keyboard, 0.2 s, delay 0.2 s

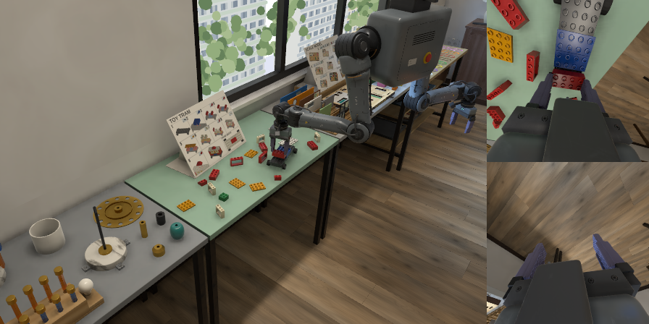R 1165 1003 1899, 0 100 0, 33 0 -94, 94. L 177 998 1644, 0 100 -1, 90 0 -43, 57. Base. Camera 1080, 0 54 84, 100 0 0

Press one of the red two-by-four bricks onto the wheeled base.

L> f2 x10
